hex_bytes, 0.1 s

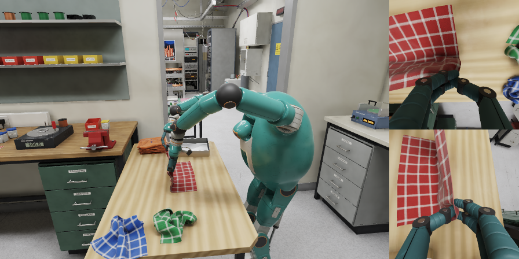R -180 532 1257, -22 85 -49, -95 -30 -10, 0, tips 0 0 140, 12 6 145, -12 3 144. L -128 537 976, -24 97 6, -9 4 -99, 0, tips 0 0 140, 12 1 142, -12 -5 144. Base. Camera 668, -1 32 95, 100 2 0

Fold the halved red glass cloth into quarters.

7DC7C380B800800800FFF80080080080080080080080080082E7DE8047D37CD7F0FFF800800800800800800800800800800800800
